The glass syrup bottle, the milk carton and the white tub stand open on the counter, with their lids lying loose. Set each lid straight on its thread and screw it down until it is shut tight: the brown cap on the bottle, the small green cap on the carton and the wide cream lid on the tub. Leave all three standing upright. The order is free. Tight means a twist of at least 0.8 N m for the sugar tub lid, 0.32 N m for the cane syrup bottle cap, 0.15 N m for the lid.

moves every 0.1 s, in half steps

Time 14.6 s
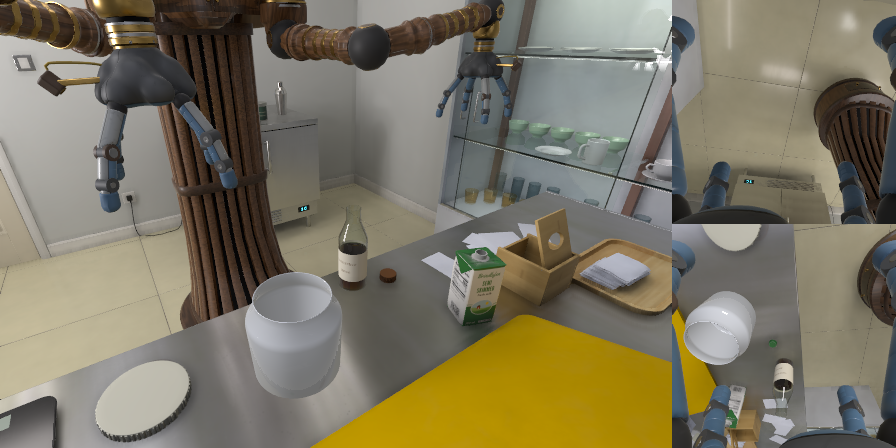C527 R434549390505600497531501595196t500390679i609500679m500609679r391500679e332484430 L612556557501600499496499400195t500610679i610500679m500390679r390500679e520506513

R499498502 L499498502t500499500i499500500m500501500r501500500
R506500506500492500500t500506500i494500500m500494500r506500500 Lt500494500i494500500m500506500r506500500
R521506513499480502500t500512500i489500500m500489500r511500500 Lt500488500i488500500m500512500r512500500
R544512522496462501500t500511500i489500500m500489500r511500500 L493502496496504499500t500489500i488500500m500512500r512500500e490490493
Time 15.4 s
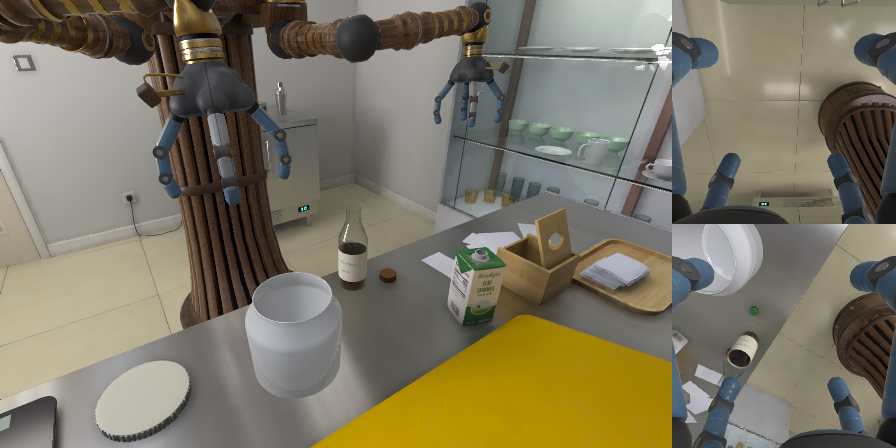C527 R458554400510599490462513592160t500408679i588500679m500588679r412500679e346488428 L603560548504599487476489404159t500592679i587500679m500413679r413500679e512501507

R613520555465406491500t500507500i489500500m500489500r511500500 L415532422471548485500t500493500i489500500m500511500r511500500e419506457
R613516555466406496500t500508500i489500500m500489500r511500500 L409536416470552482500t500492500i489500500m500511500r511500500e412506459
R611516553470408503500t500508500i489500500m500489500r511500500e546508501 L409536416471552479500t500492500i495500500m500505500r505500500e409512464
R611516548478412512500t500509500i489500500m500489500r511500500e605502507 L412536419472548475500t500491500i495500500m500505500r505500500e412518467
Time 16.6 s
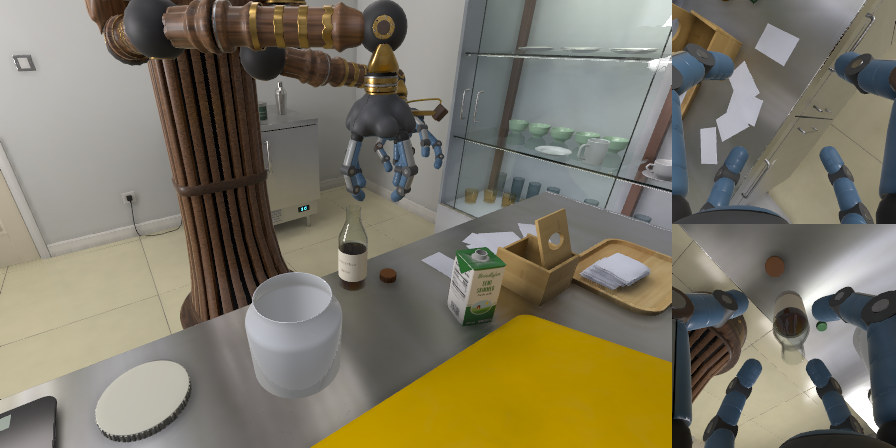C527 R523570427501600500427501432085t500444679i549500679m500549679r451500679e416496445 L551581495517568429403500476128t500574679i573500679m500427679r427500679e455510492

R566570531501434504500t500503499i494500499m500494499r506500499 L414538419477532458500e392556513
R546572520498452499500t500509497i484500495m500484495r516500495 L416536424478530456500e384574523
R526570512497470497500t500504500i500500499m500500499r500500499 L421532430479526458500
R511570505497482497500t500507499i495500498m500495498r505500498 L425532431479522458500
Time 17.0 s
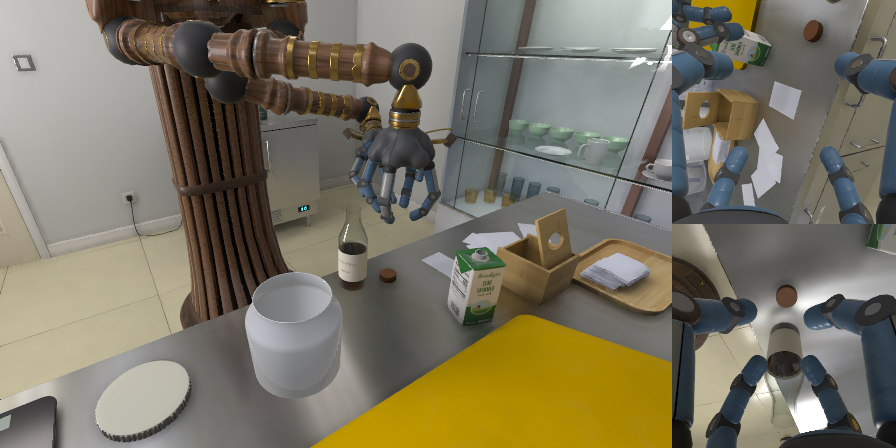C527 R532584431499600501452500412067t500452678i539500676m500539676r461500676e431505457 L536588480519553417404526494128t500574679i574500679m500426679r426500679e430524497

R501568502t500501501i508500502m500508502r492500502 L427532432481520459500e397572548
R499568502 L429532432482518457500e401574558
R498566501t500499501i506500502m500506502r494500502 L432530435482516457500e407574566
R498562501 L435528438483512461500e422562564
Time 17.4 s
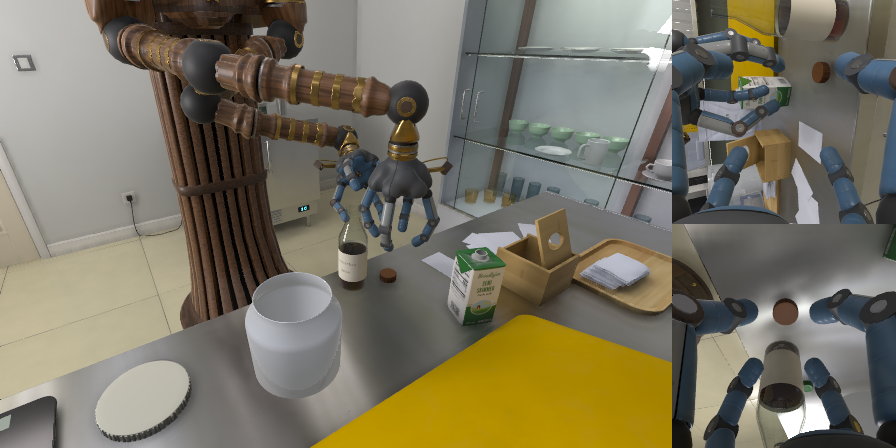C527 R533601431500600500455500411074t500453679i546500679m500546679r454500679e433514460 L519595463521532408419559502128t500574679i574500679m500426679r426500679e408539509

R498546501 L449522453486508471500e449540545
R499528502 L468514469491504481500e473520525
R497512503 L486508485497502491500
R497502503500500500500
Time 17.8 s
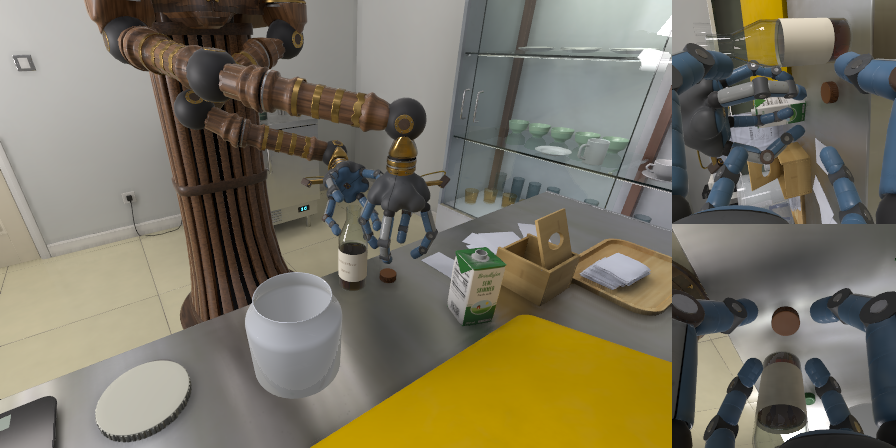C527 R533607431500600500455500411074t500453679i547500679m500547679r453500679e434518461 L513598457522525406427569501128t500574679i574500679m500426679r426500679e400545517

hold
L499498502
hold
hold
R497496503
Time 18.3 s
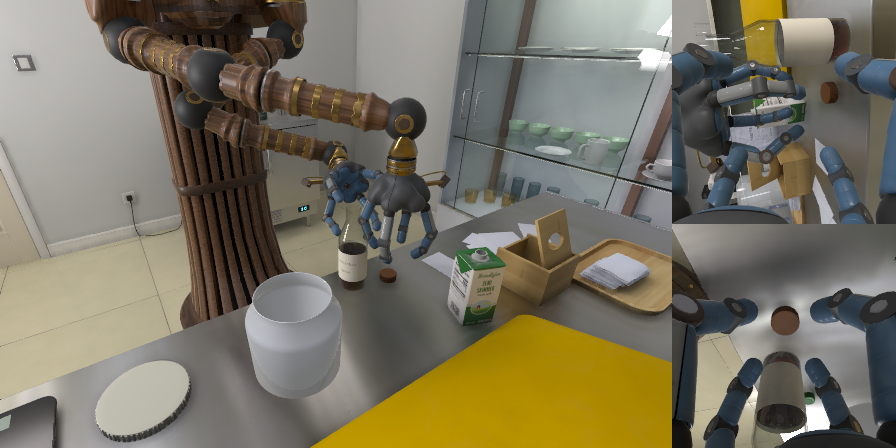C527 R533607431500600500455500411074t500453679i547500679m500547679r453500679e434518462 L513598457522525406427568501128t500574679i574500679m500426679r426500679e400545517

R496496505 L499496504498500499500
R496496505
hold
hold
hold
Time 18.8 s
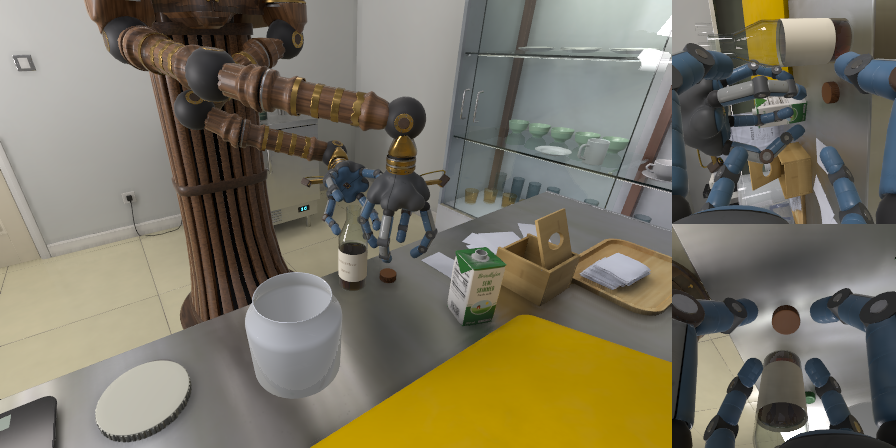C527 R532607431500600500455500411074t500453679i547500679m500547679r453500679e434517461 L513597457522524405427569501128t500574679i574500679m500426679r426500679e400545517

R497512503
R497528503
R497548503
R497562503
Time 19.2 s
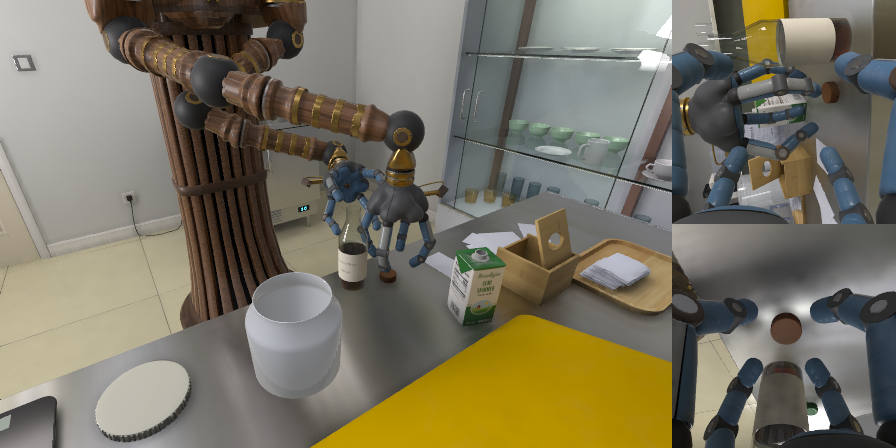C527 R532615431500600500455500411074t500453679i547500679m500547679r453500679e435521463 L513597457522524405427569501128t500574679i574500679m500426679r426500679e400545517

R496560505
R497546503
R497528503
R497512503
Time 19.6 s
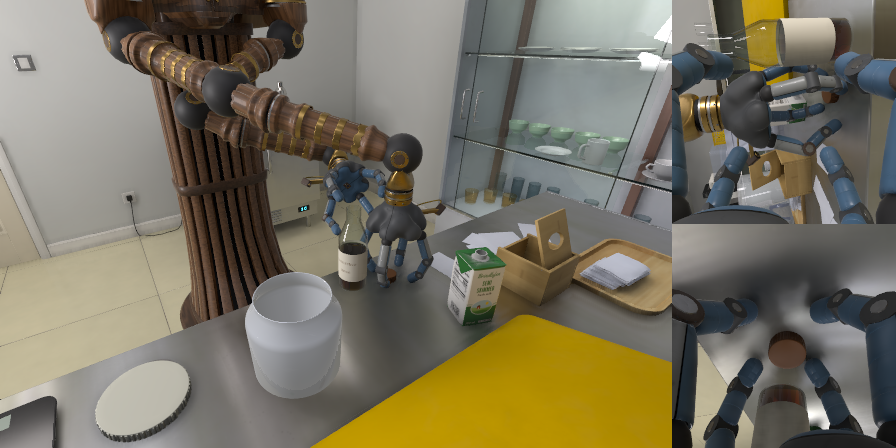C527 R532624431500600500455500411074t500453679i546500679m499546679r453500679e438527469 L513597457522524405427569501128t500574679i574500679m500426679r426500679e400545517

R495504503
hold
L500500500
hold
Rt500503500i498500500m501498500r502500500
R497502503t500508500i492500500m500492500r508500500
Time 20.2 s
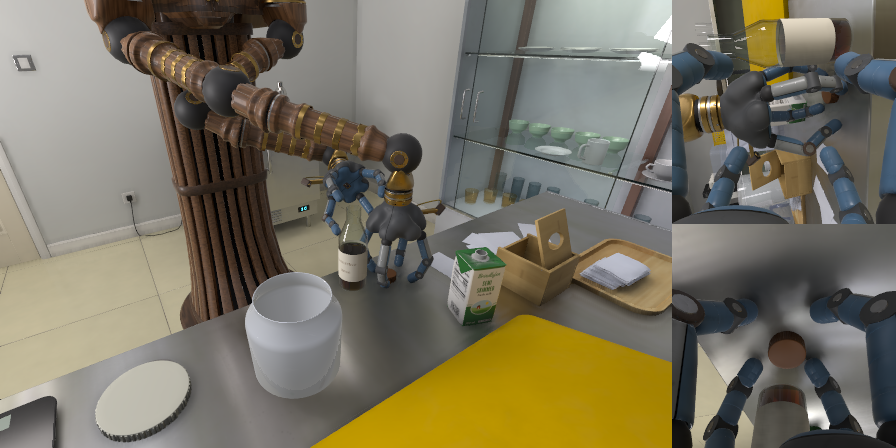C527 R532624431500600500455500411073t500454679i547500679m500546679r453500679e438527469 L513597457522524405427569501128t500574679i574500679m500426679r426500679e400545517

R497500503t500512500i489500500m500489500r512500500
R494500505t500512500i488500500m500488500r512500500
R494500505t500512500i488500500m500488500r512500500
Rt500512500i488500500m500488500r512500500
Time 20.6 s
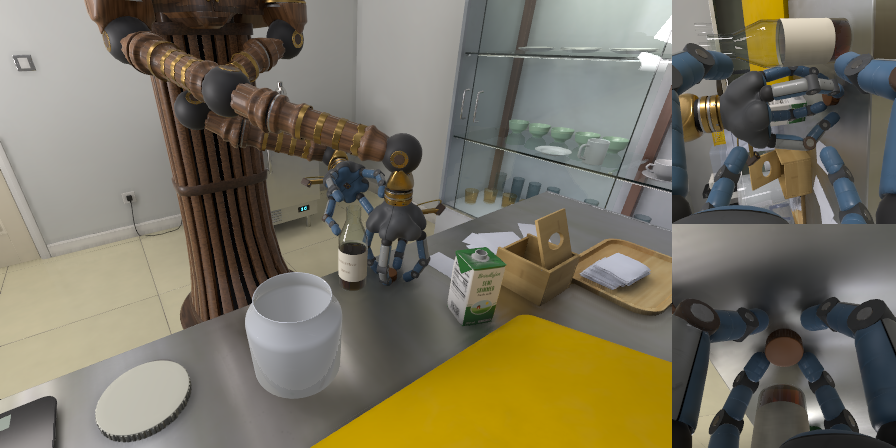C527 R532624431500600500455500411046t500468679i534500679m500534679r466500679e438527469 L513597457522524405427569501128t500574679i574500679m500426679r426500679e400545517

Rt500512500i488500500m500488500r512500500
Rt500505500i489500500m500490500r511500500
Rt500506496i493500496m500490495r509500495
Rt500513491i483500489m500481488r518500488
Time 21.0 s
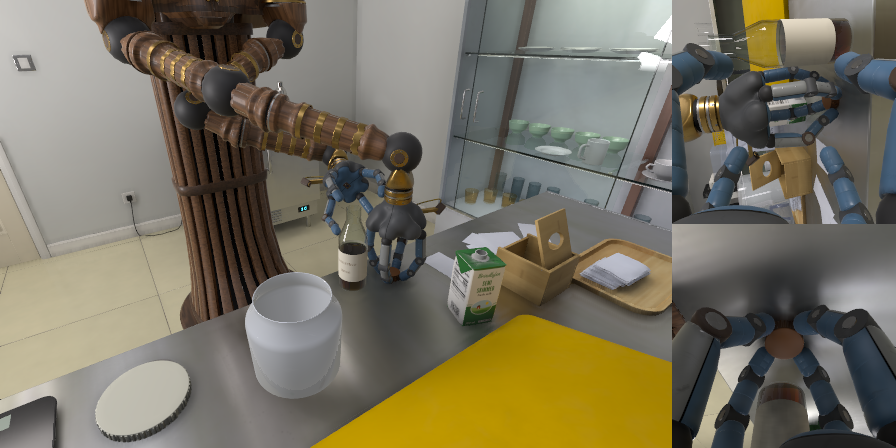C527 R532623431500600500455500411035t500473680i527500681m500528681r473499681e438527469 L513597457522524405427569501128t500574679i574500679m500426679r426500679e400545517

Rt500518489i476501484m500474484r525501484
Rm499475485
Ri477500487
hold
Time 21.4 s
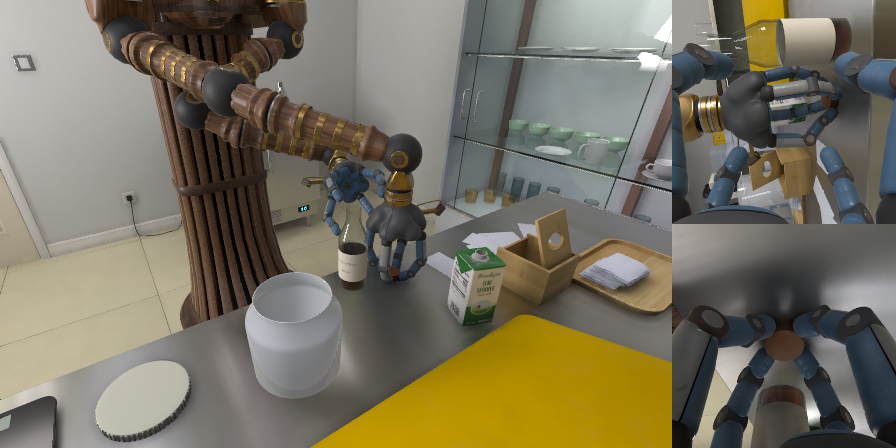C527 R532624431500600500455500411033t500475678i526500678m500527678r473499678e438527469 L513597457522524405427569501128t500574679i574500679m500426679r426500679e400545517

hold
R496488505
R494472505
R495450503
R498432501
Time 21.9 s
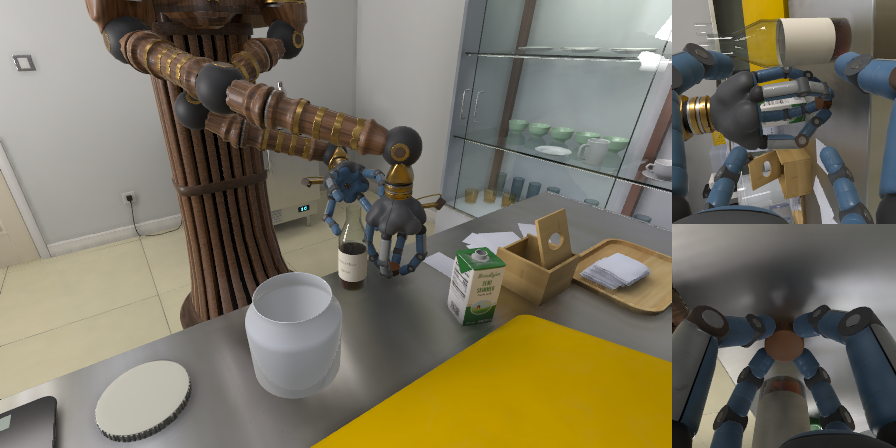C527 R532620431500600500455500411033t500475678i526500678m500527678r473499678e435524465 L513597457522524405427568501128t500574679i574500679m500426679r426500679e400545517

R497416503
R497406503 L498500499
R497404503 L493502489
R499404504502498501500 L485506474
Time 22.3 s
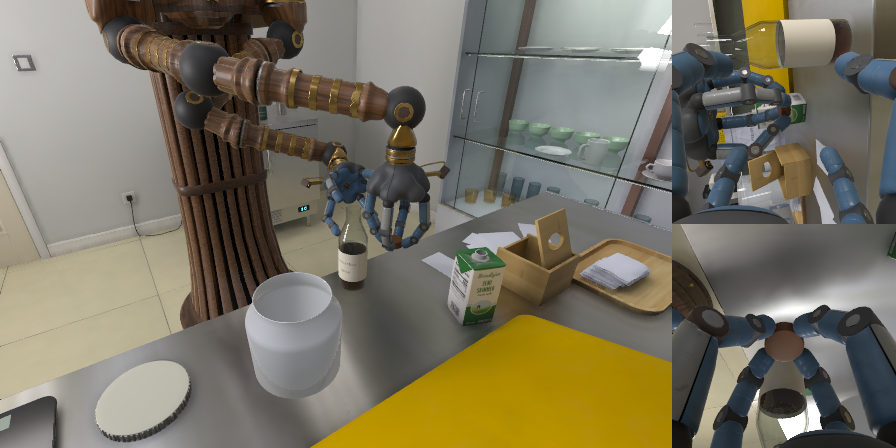C527 R532599431500600500455500411033t500475678i526500678m500527678r473499678e432513458 L513598456522524405427569501128t500574679i574500679m500426679r426500679e399545517

R496406501502490501500 L477514453
R490412499500476500500 L472522435e493482496
R482422499499454502500 L475528423
R472430496501432502500 L482530421
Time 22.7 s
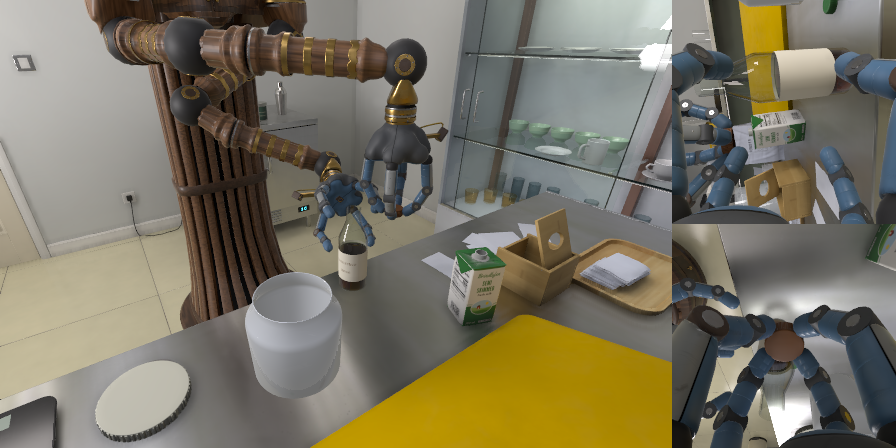C527 R530580430500600499473499404033t500475678i526500678m500527678r473499678e428503454 L507603442522523405427569500128t500574679i574500679m500426679r426500679e397542517

R462442493502416501500 L493530433
R452454487500404500500 L504526447e526502485
R445462487499400502500i478499488r524502487 L506522460
R441466486501400502500 L505516470502500501500
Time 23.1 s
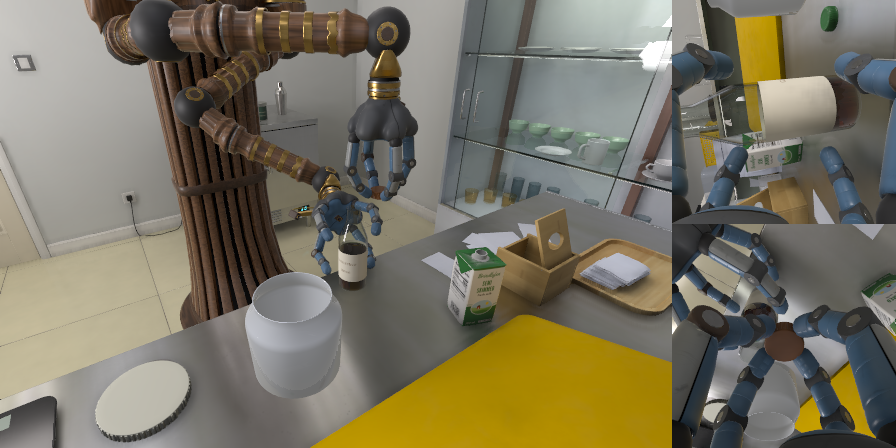C527 R520570428501600499542499409033t500475678i526500678m500527678r473499678e417497446 L507609429522524405427569500128t500574679i574500679m500426679r426500679e401543515

R445468487501406502500 L506510481
R451472489501416502500 L505504491
R464480493501436502500 L502500499
R478484497502460501500
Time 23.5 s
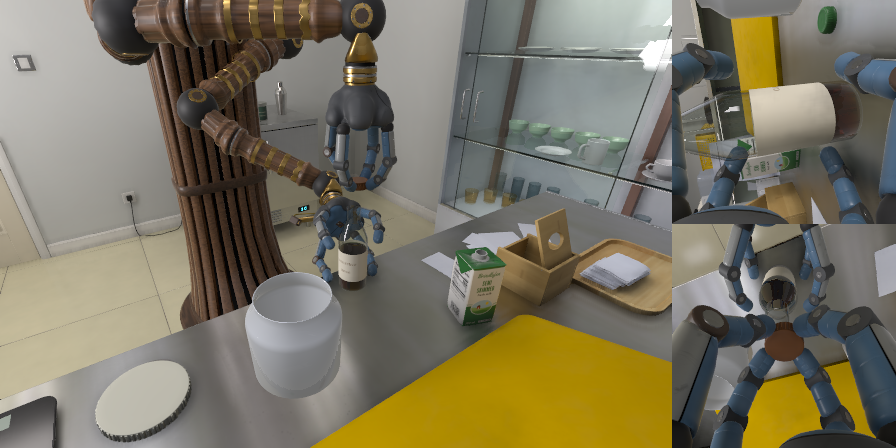C527 R510564425500600500587499451033t500475678i526500678m500527678r473500678e406494439 L508611426522524405427569501128t500574679i574500679m500426679r426500679e403544514

R490490499500480500500
hold
R501498504499500502500m498475486
R501498504
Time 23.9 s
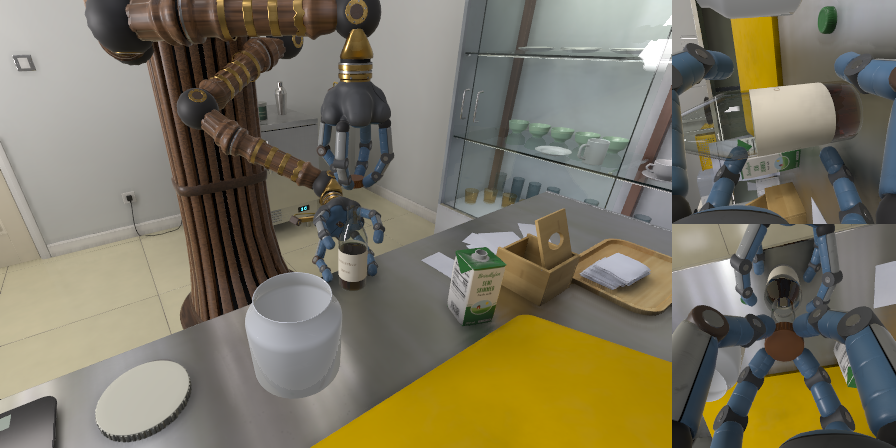C527 R508563424500600500591500459033t500475678i526500678m500527678r473500678e405493439 L508611426522524405427568501128t500574679i574500679m500426679r426500679e403544514

hold
R499508502500496500500 L499498502
R499518504500490500500
R499534502500486500500
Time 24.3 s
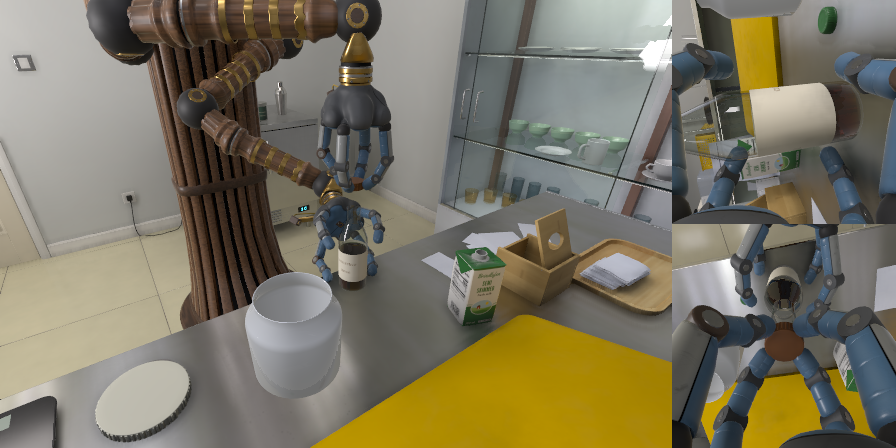C527 R508564424500600500592500462033t500475678i526500678m500527678r473500678e405494439 L508611426522524405427568501128t500574679i574500679m500426679r426500679e403544514

R499548502500482500500
R499548504500484500500
R499538504500490500500
R499528504
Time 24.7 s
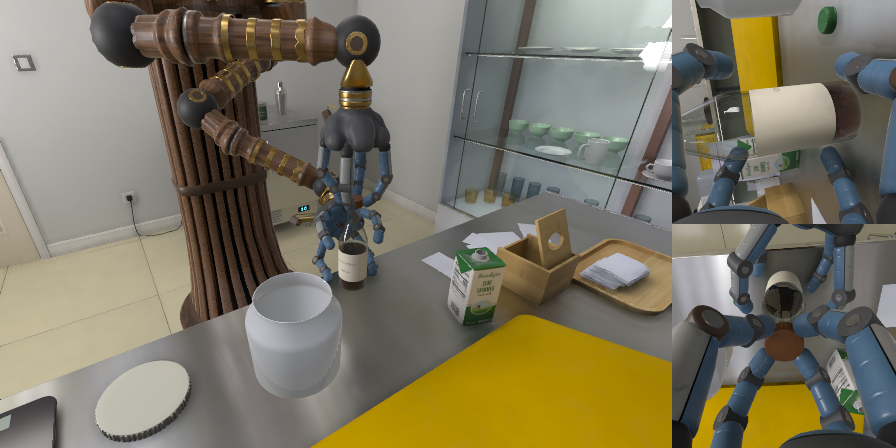C527 R508575424500600500596500473033t500475678i526500678m500527678r473500678e405500439 L508611425522525405427568501128t500574679i574500679m500426679r426500679e403544514

R501520504
R501510502
R501506502
hold
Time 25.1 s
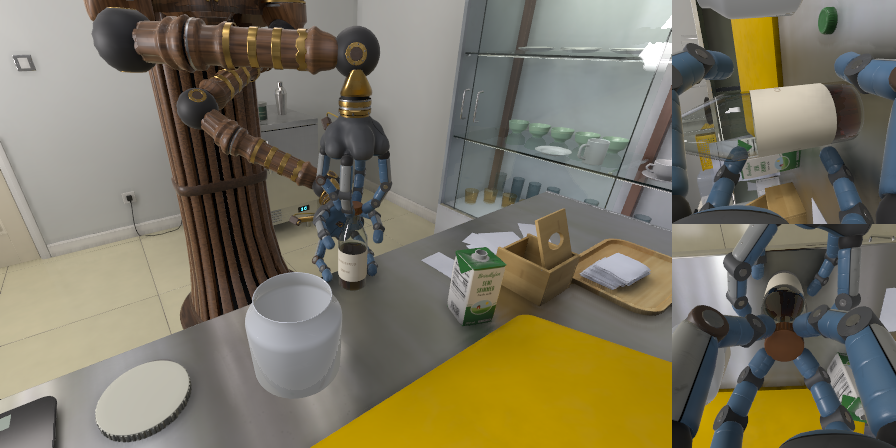C527 R508578424500600500596500473033t500475678i526500678m500527678r473500678e405501439 L508610426522524405427568501128t500574679i574500679m500426679r426500679e403544514

hold
R501504504500522500500 Lt500499500i498500500m500502500r502500500
R501504504500546500500 Lt500493500i493500500m500507500r507500500
R501504504500568500500i478499488m497475486 Lt500488500i488500500m500512500r512500500
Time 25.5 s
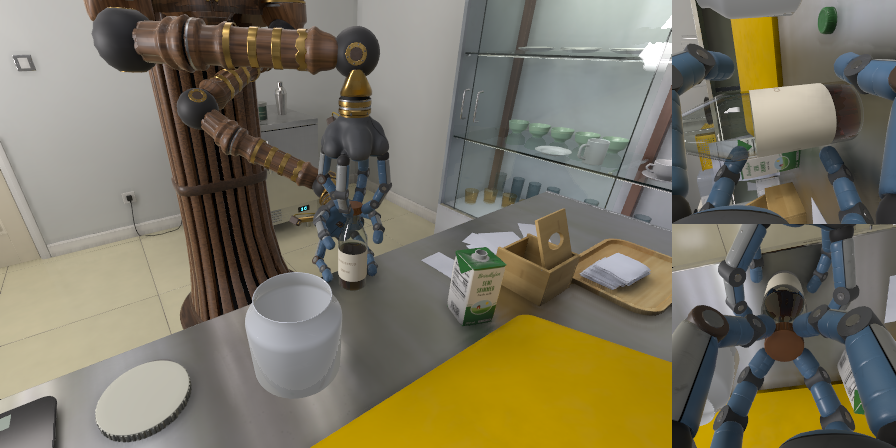C527 R508578424500600500591500458033t500475678i526500678m500527678r473500678e405501439 L508611425522524405427568501124t500572679i572500679m500428679r428500679e403544514

R501504504500586500500 Lt500488500i488500500m500512500r512500500
R501504504500592500500e508510502 Lt500488500i488500500m500512500r512500500
R501504502500592500500 Lt500487500i488500500m500512500r512500500
R501504502500594500500 Lt500487500i488500500m500512500r512500500
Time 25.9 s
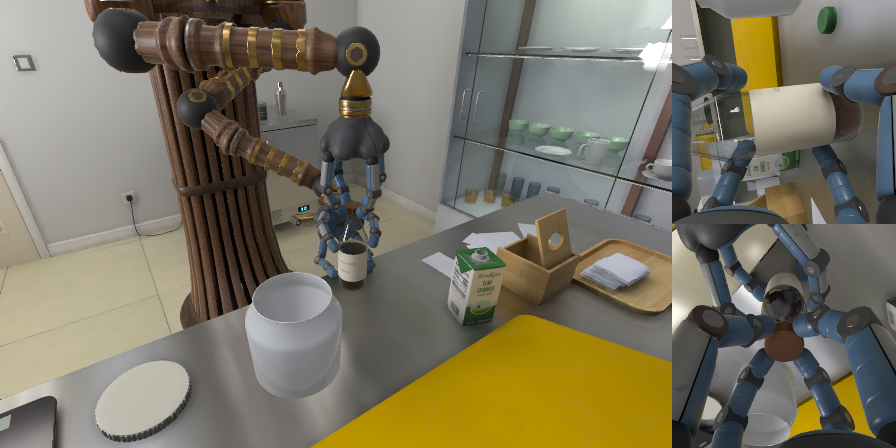C527 R508578424500600500545500411033t500475678i526500678m500527678r473500678e405501439 L508611426522524405427568501093t500556679i557500679m500443679r443500679e403544514

R501504504500594500500 Lt500487500i488500500m500512500r512500500
R501504504498592499500 Lt500497499i499500499m500502499r502500499
R501504502500592500500 Lt500491496i489499496m501512496r513501496
R501504502500594500500 Lt500484494i480499493m502523492r523502492
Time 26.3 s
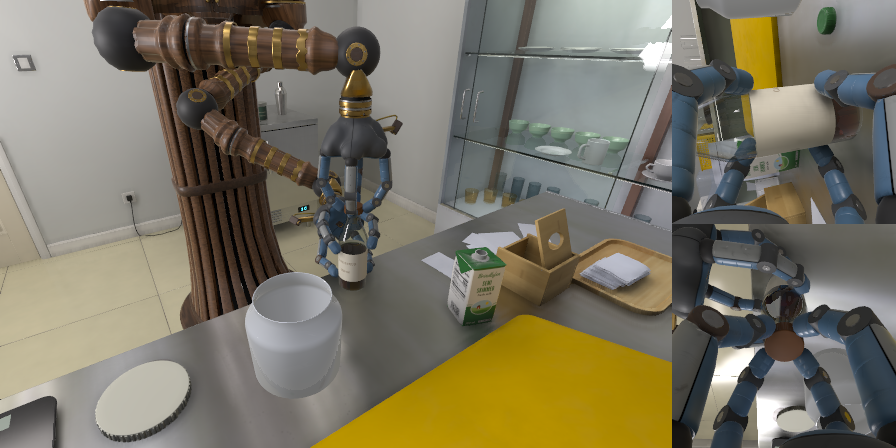C527 R509578424500600500476500403033t500475678i526500678m500527678r473500678e405501439 L508611426522525406427568501086t500552680i552501679m499446679r446499679e403544514

R501504502500594500500 Lt500479493i474499491m502529490r529502490
R501504502500592500500e508510502 Lt500480493i476498492m503527491
R499504502500592500500 Li477496492r526505491
R499504502500594500500 Li478495492m505525491r525507492
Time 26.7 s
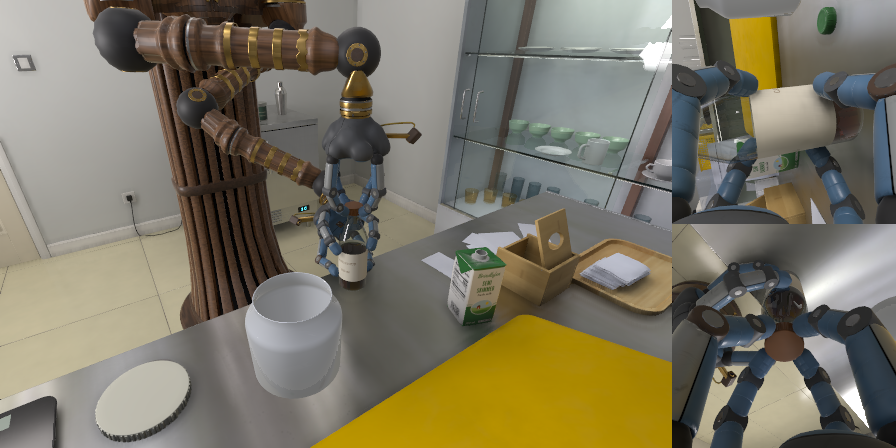C527 R509578424500600500419500441033t500475678i526500678m500527678r473500678e405501439 L508611425521525406427568502081t500550679i548503678m497449678r449496678e403544514

R499504502499594502500
R499504502499594502500
R499504502498594499500 Li478494492m506525491r525509491
R499504502498592499500
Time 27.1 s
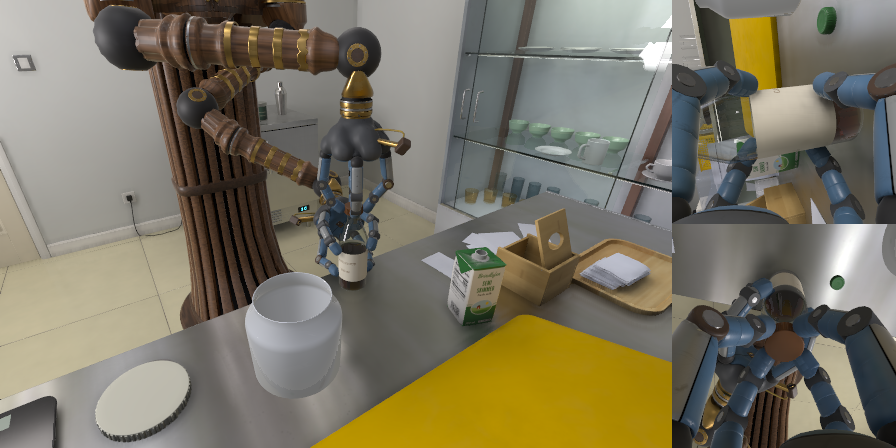C527 R509578424500600500400500509033t500475678i526500678m500527678r473500678e405500439 L508611425521525406427568502081t500550679i548502678m497449678r449497678e403544514

R499504502500592500500
R499504502500594500500e510512503 Li478493492m507525491r525510491
R499504502500594500500
R499504502500592500500 Li478492492m508525491r525511491
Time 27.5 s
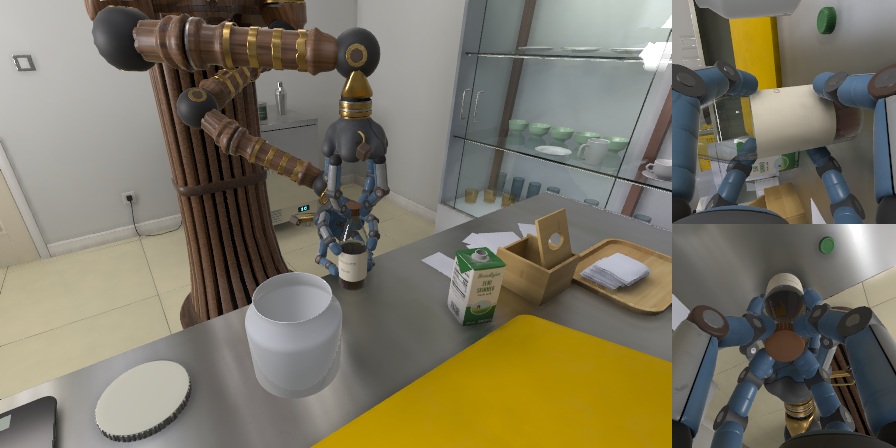C527 R509578424500600500430500571033t500475678i526500678m500527678r473500678e405501439 L508611425521525406427568502081t500550679i548502678m497449678r449497678e403544514

R499504502500592500500
R499504504500594500500 Li478491492r525512492
R499504504499594502500
R499504502499592502500 Li478490492m509525491r525513491
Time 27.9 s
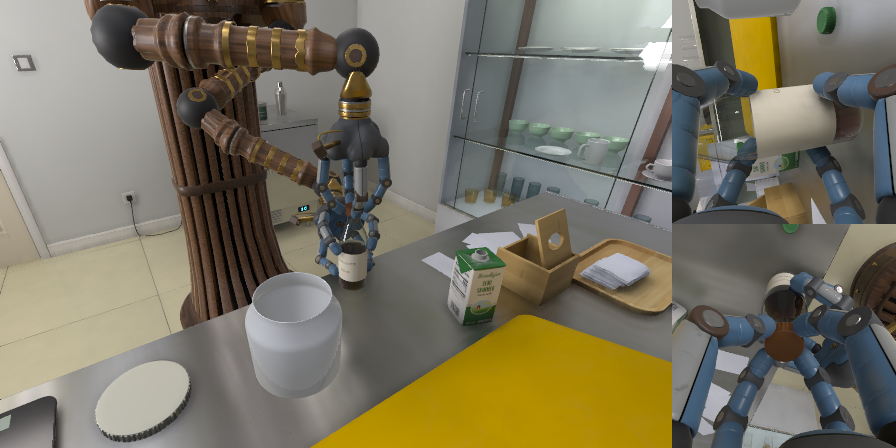C527 R508578424500600500492500600033t500475678i526500678m500527678r473500678e405500439 L508611425521525406427568502081t500550679i548502678m497449678r449497678e403544514

R499504502500592500500
R499504504500594500500
R499504504500594500500i479499488m496474485r524501486 Li478490492m510525491r525515491
R499504504500592500500
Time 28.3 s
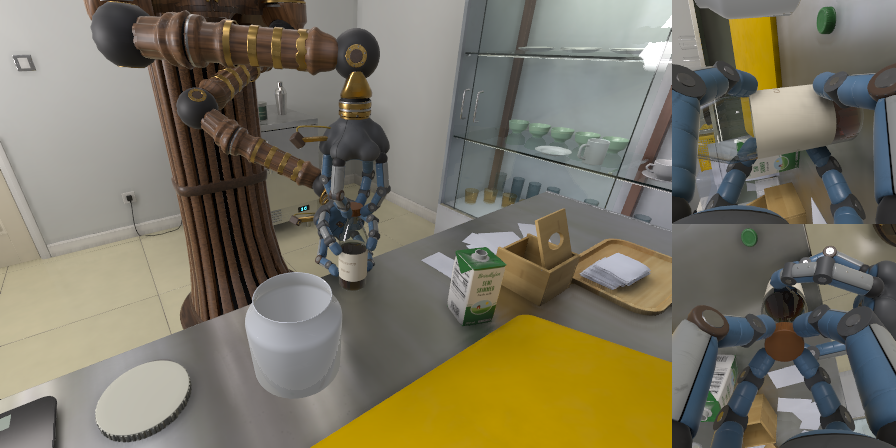C527 R508578424500600500559500581033t500475678i526500678m500527678r473500678e405499439 L508611425522525406427568502082t500550679i548502678m497449678r449497678e403544514

R499504504500588500500
R501504502500576500500 Li478489492m511525491r525516491
R501502502500556500500
R499502504500530500500
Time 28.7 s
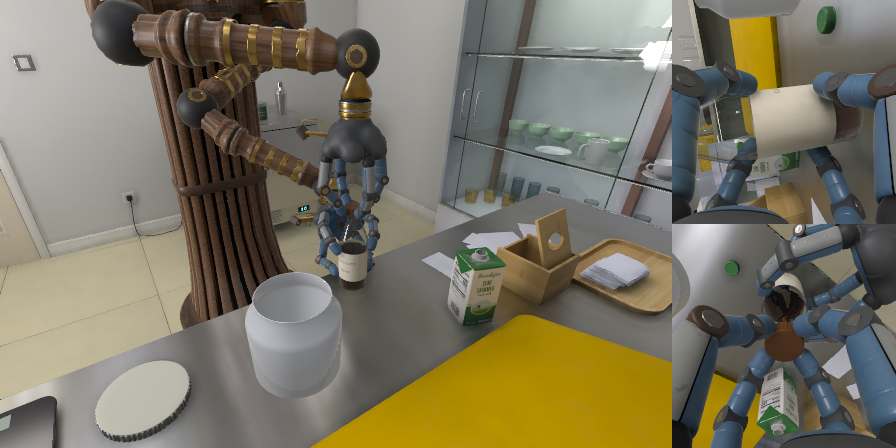C527 R508578424500600500593500537033t500475678i526500678m500527678r474500678e405498439 L508611425522525406427568502082t500550679i549502678m497449678r449497678e403544514

Li478488492
hold
Li478487492m512525491
hold
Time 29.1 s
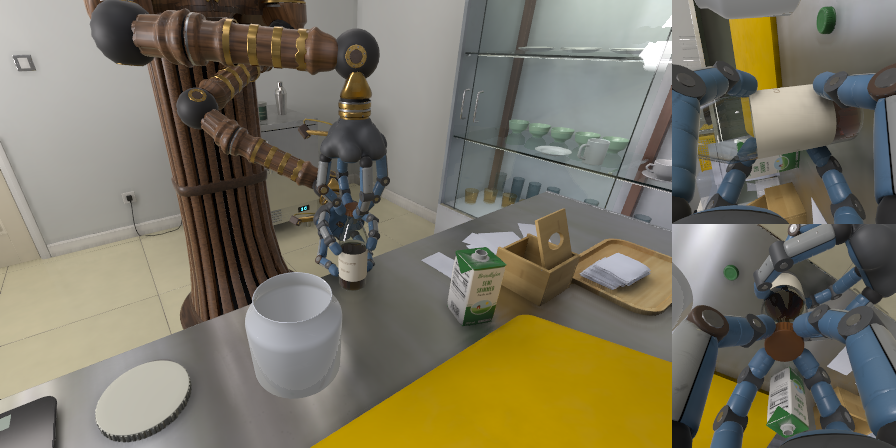C527 R508578424500600500594500534033t500475678i526500678m500527678r473499678e405498439 L508611425522525406427569502082t500550679i549502678m497449678r449497678e403544514

hold
L501498504t499481494i478486492m513526490r525517491
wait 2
R499500502t500512494i485499493m497482491r517501492
R499498502t500504498i495500498m499494498r505500498
Rt500499500i501500500m500501500r499500500
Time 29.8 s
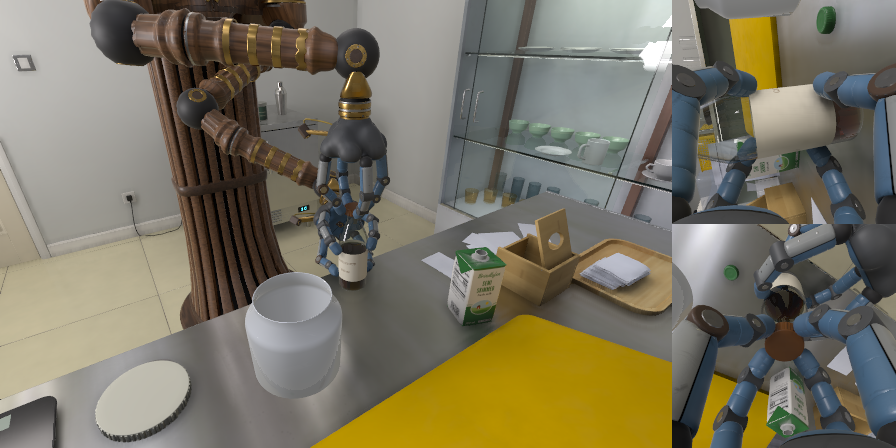C527 R508578424500600500594500534035t500474678i527500678m500528679r473500678e405498439 L508611425521525406427568502082t500550679i549502678m497449678r449497678e403544514

Rt500499500i501500500r499500500 Lt499481493i478485491m514526490
R501498502500498500500t500498500i501500500m500501500r499500500
R501498502500490500500t500498500i502500500m500502500r498500500
R499498502500466500500t500493500i506500500m499506500r494500500
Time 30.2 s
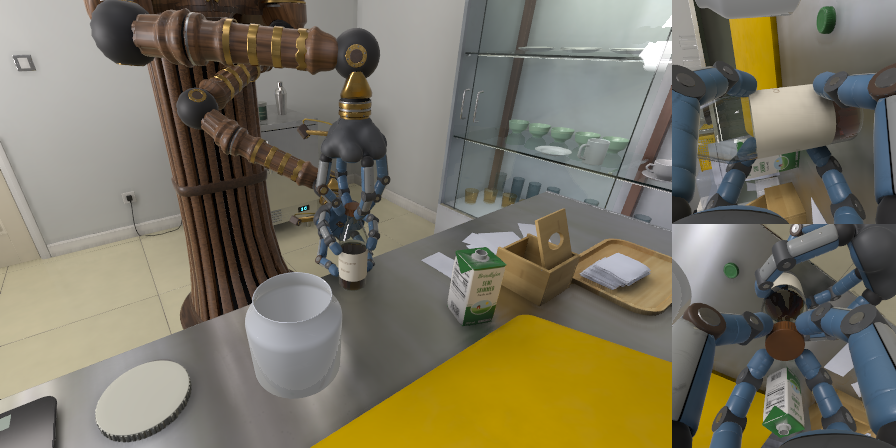C527 R508578424500600500592500540040t500471679i530500679m500530679r471499678e405498439 L508611426522525406427568502082t500550679i549501678m498449678r449497678e403544514

R499498504500440500500i507500500
R501498504500422500500t500495500m500504500 Lt499481494m515526490
R501498504500414500500i502500500m500501500e505514504
R501498504498410499500
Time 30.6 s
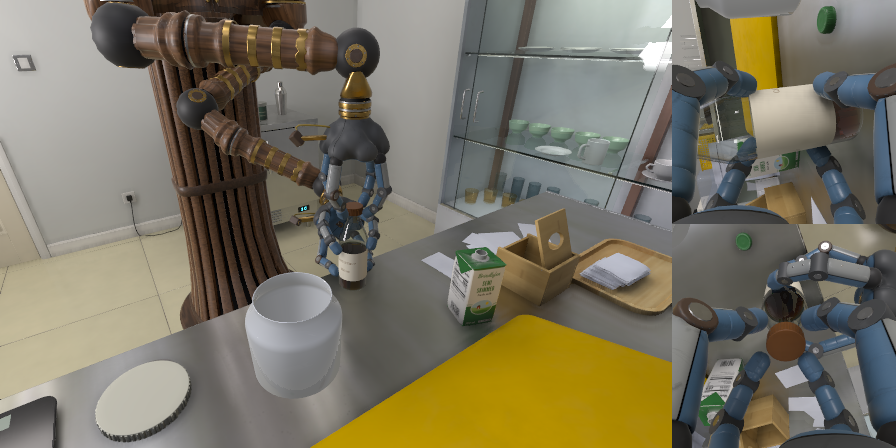C527 R508578424500600500552500585050t500465679i535500679m500535679r466499679e405499439 L508611426522525406427568501082t500550679i549501678m498449678r449497678e403544514

R499500502498408499500
R499498502500408500500 Lt499481494m516526490
R501498504500408500500
R501498504500416500500
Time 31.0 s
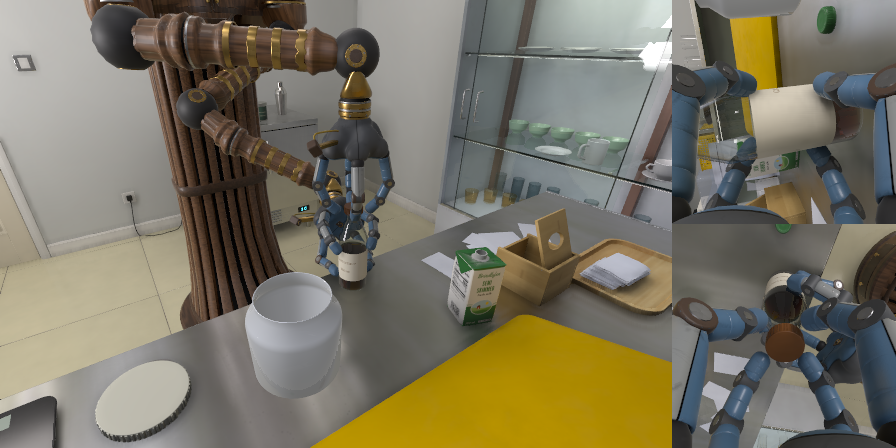C527 R508578424500600500485500599050t500465679i535500679m500535679r466499679e405500439 L508611426522525406427568501082t500550679i549501678m498449678r449497678e403544514

R501498504500434500500
R501498504500460500500
R499498504498484499500
hold
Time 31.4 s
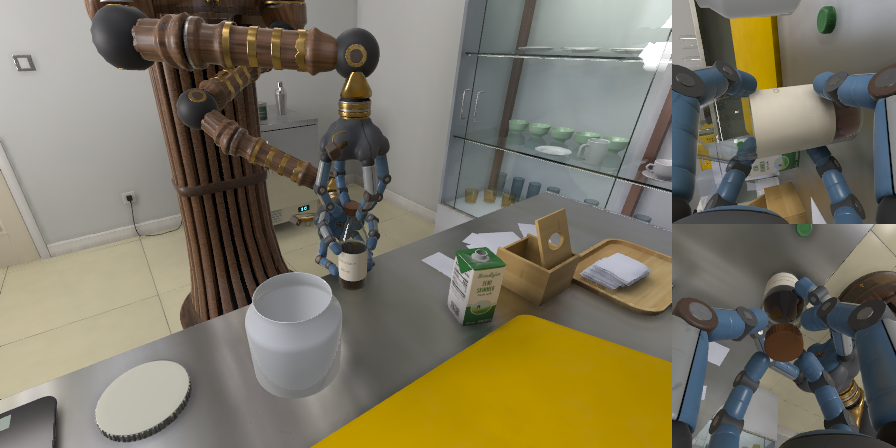C527 R508578424500600500460500592050t500465679i535500679m500535679r466499679e405500439 L508611426522525406427568501082t500550679i549501678m498449678r449497678e403544514

hold
hold
R501500502
Rt500502500i498500500m500497500r502501500
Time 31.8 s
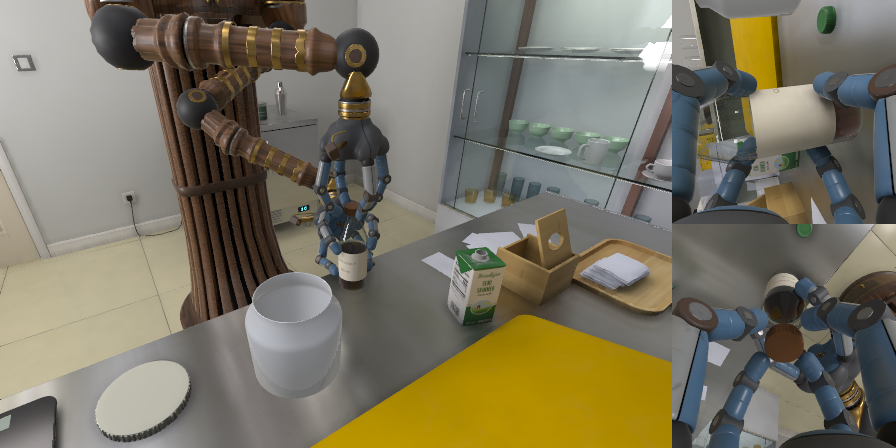C527 R508578424500600500460500592050t500465679i535500679m500535679r466500679e405500438 L508611426522525406427568501082t500550679i549501678m498449678r449497678e403544514

Rt500508500i492500500m500492500r508501500
Rt500511500i489500500m500488500r511500500
Rt500512500i488500500m500488500r512500500
Rt500500499i498500499m500497498r503500498
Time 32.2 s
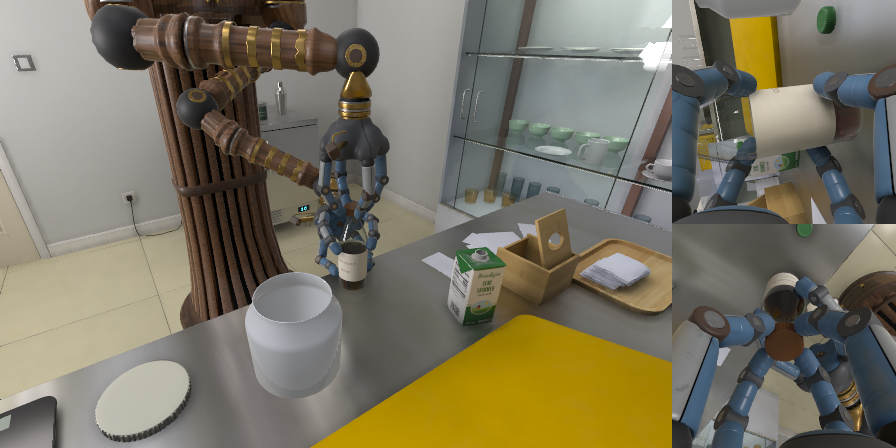C527 R508578424500600500460500592036t500474680i527500680m500529681r472500681e405500439 L508611426522525406427568501082t500550679i549502678m498449679r449497678e403544514

Rt500508494i489500493m500485491r514500491
Rt500516489i477500485m500473483r526500484
Rt500515492i479500488m499476486r524501487
Rt500513493i482500490m499478488r521501489
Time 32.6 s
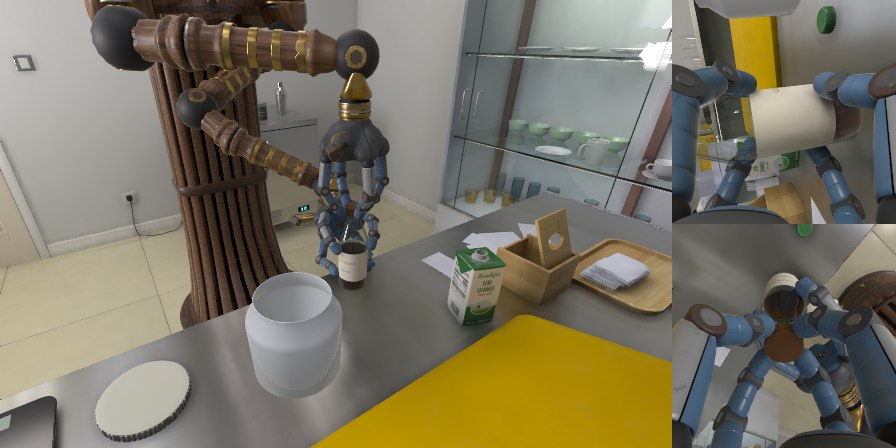C527 R508579424500600500460500592034t500474678i525500677m500527678r473500678e405500439 L508611426522525406427568502082t500550679i549502678m498449679r449497678e403544514

hold
hold
hold
R499498502500526500500
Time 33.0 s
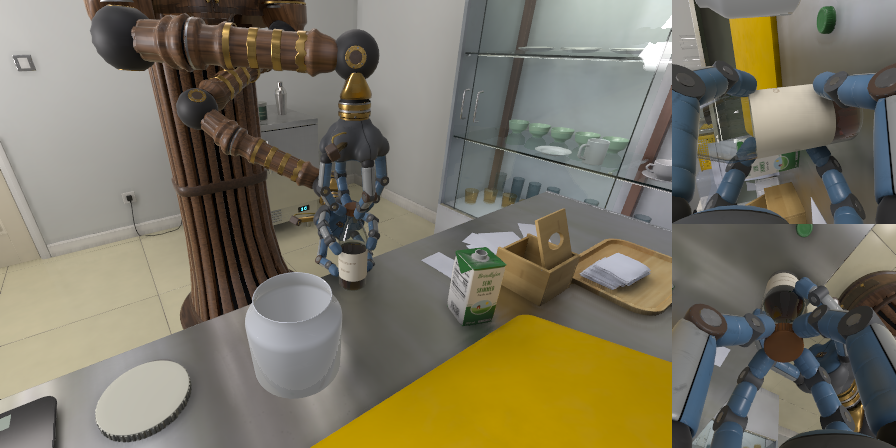C527 R508579424500600500463500593034t500474678i526499677m500527678r473500678e405500438 L508611426522525406427568502082t500550679i549502678m498449679r449497678e403544514

R501500502500556500500 Lt499481494
R501500502499576502500t500514492i481501489m498477487r523500487 Lt499481494
R499500504499586502500t500516491i478502487m498474485r526499485 Lt499481494
R499502504500584500500t500518490i474503485m496471483r528497484 Lt499481494
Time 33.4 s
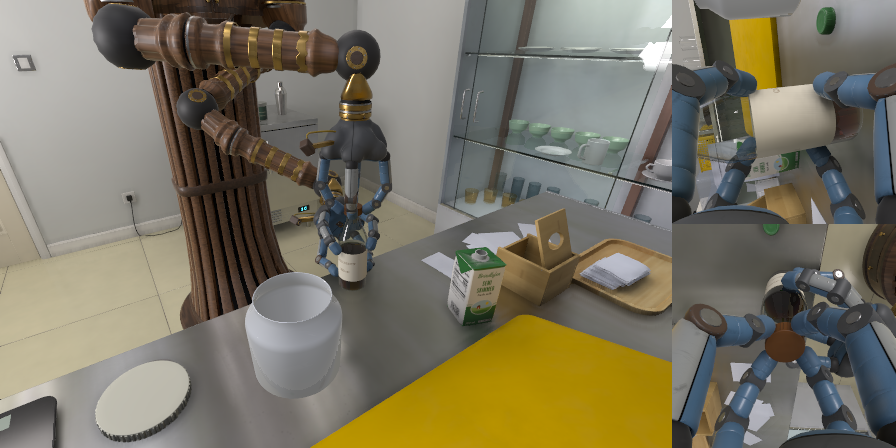C527 R508579424500600500520500598033t500475677i527496677m505527678r475503677e405500439 L508611425521525406427568502082t500550679i549502678m499449679r449497678e403544514

R499502504500576500500t500519489i472505483m493470481r528495483 Lt499481494
R499502504500566500500i471508483m490470482r527493484 Lt499481494i477484491
R501502504500556500500i471510483m488470482r527491484 Lt499481494
R501500502500544500500i472512483m486470482r527489484 Lt499481494
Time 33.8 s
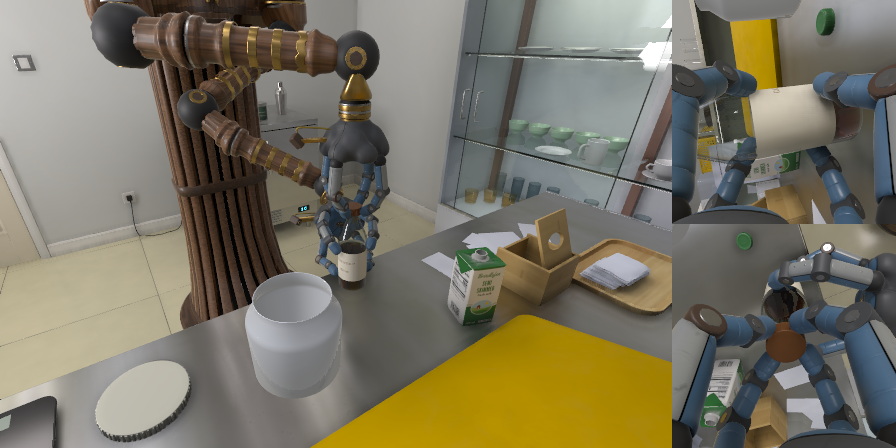C527 R508579424500600500561500579032t500475677i526494677m508526677r475506677e405499439 L508611426520525405427568503082t500550679i549502678m498449679r449497678e403545514

R501500502500534500500e508514502 Lt499481494
R501500504500524500500i472515483m484470482r527487484 Lt499481494m515526489
Ri472516483m482470481r527486483 Lt499481494i478485492
Rt501518490i473518484m481470482r528484483 Lt499481494
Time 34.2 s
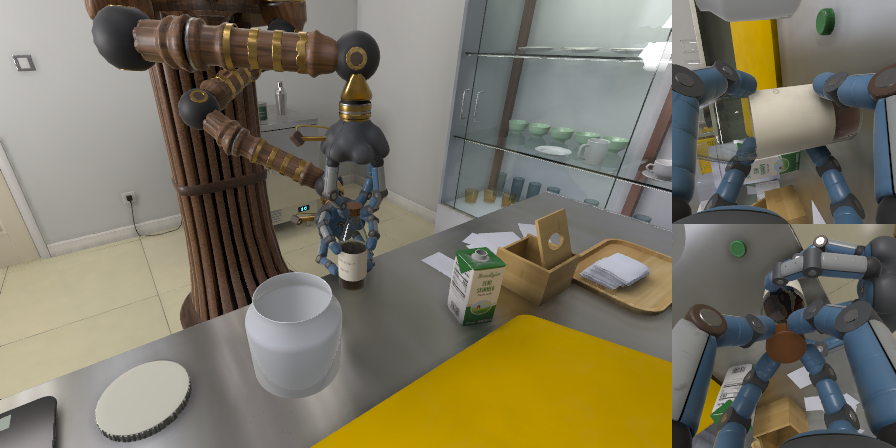C527 R508579424500600500570500571032t500475677i525493676m509526677r475506677e405500439 L508611426520525405427568503082t500550678i549501678m498448679r449497679e404544514

Rt501518490i474519484r528483483 Lt499481494m515527489
Rt501518489i474520484m480470481r528482482 Lt499481494
R501500502500498500500t500509495i486509493m491483492r516493492 Lt499491497i489496497m504514496r513505496
R499498502500486500500t500501500i500499500m501500500r501500500 Lt500501500i499500500m500501500r501500500
